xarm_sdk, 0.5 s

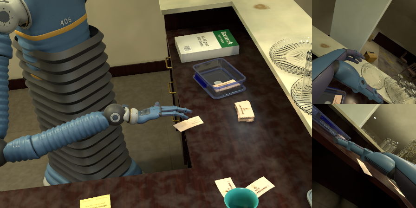R 619 27 748, 37 46 -81, 59 55 59, 92, tips 126 40 80, 25 135 132, 5 158 130, -13 136 132. L 670 364 1257, 92 -18 -34, -14 -98 13, 116, tips 15 27 139, 23 -111 142, 6 -111 142, -11 -111 137. Camera 1545 -929 1755, -60 58 -55, 74 66 -11
right.set_servo_cartesian([619.1, 27.3, 748.2, 143.9, -3.9, 135.7])
right.set_gripper_position(670)
right.move_thumb(126.1, 39.9, 80.2)
right.move_index(25.1, 135.0, 132.4)
right.move_middle(5.2, 158.1, 129.6)
right.move_ring(-13.1, 135.6, 131.7)
left.set_servo_cartesian([669.8, 364.1, 1257.5, 159.2, -68.8, 11.4])
left.set_gripper_position(850)
left.move_thumb(15.1, 26.8, 138.8)
left.move_index(23.1, -110.9, 142.2)
left.move_middle(6.0, -110.8, 142.1)
left.move_ring(-10.6, -111.5, 137.5)

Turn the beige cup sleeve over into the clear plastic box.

right.set_servo_cartesian([624.1, 20.5, 751.6, 139.2, -4.9, 138.8])
right.set_gripper_position(548)
right.move_thumb(93.6, 15.4, 119.2)
right.move_index(23.0, 105.5, 142.4)
right.move_middle(6.2, 105.6, 142.6)
right.move_ring(-10.2, 106.6, 137.7)
left.set_servo_cartesian([669.8, 364.2, 1257.2, 159.2, -68.8, 11.3])
